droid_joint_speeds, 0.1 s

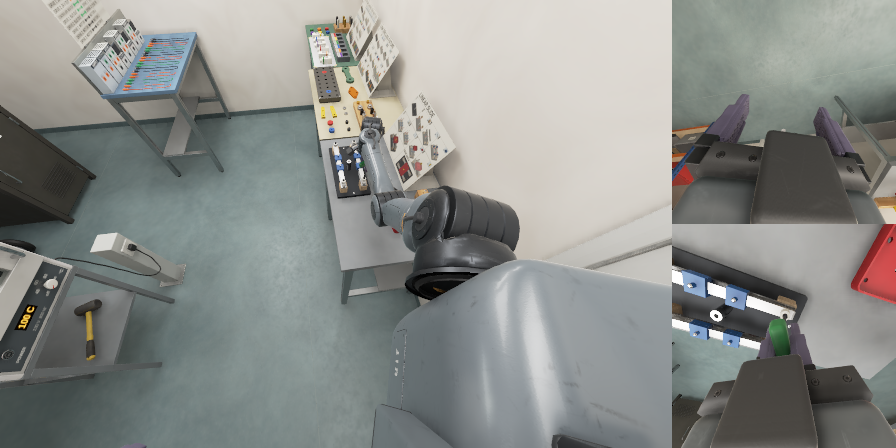R joints 11 32 66 61 19 -93 41, 201 -803 1007, -1 -4 -100, -77 64 -2, 20. L joints 29 -2 14 76 -32 -106 20, 579 275 1051, 0 0 -100, 0 -100 0, 94. Torso joints 638. Base. Head -77 60. Camera 174 -65 1754, 11 -49 -87, -98 -22 0

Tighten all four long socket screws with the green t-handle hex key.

[0.01, 0.03, 0.02, -0.07, -0.02, 0.04, -0.01, 0.89, 0.00, 0.00, 0.00, 0.00, 0.00, 0.00, 0.00, 0.00, 0.000, 0.000, 0.000, 0.00, 0.00, 0.00]
